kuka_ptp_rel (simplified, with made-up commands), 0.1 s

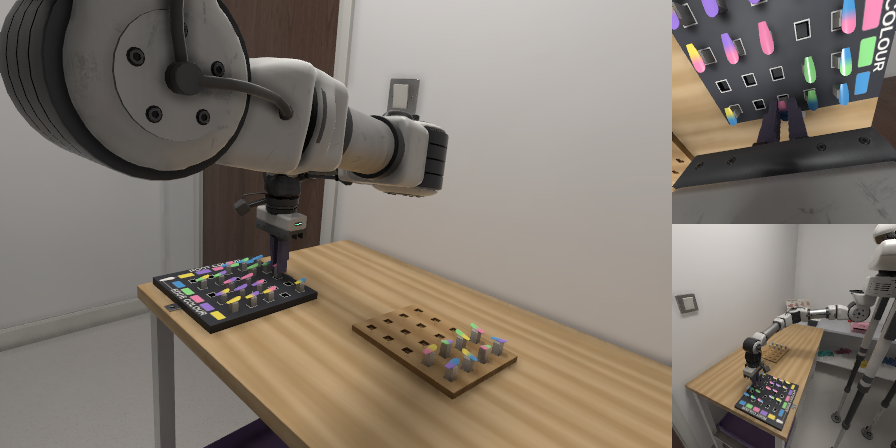R joints -7 80 -97 79 -99 82 -96, 639 430 42, 1 0 -100, -7 100 0, 12. Torso joints 687. Base. Camera 163 -272 382, 64 72 -27, 76 -64 9

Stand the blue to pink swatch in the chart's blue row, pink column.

PTP_REL {A1 -0.17, A2 -0.36, A3 -0.27, A4 -0.29, A5 -0.22, A6 -0.33, A7 -0.03}
GRIP(8.6)
